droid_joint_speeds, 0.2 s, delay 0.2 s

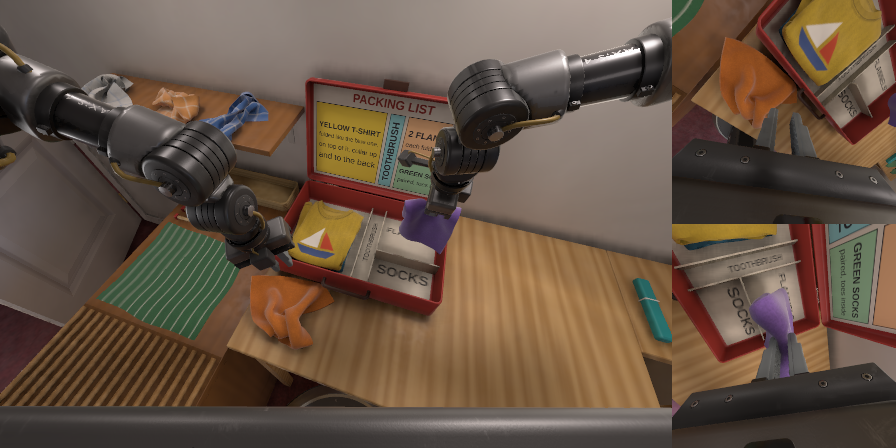R joints 113 25 -117 118 -72 -7 -70, 522 -216 241, 29 -11 -95, 90 -31 31, 12. L joints 106 24 -116 134 -55 -12 31, 405 116 196, 12 -23 -97, 27 -93 26, 19. Torso joints 747. Base. Head 0 52. Camera 126 1 686, 62 0 -79, 0 -100 0

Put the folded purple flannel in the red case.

[-0.09, -0.14, -0.08, -0.09, -0.03, -0.34, 0.05, 0.94, 0.00, 0.01, 0.00, 0.00, 0.00, 0.00, -0.01, 0.83, 0.000, 0.000, 0.000, 0.00, 0.00, 0.00]
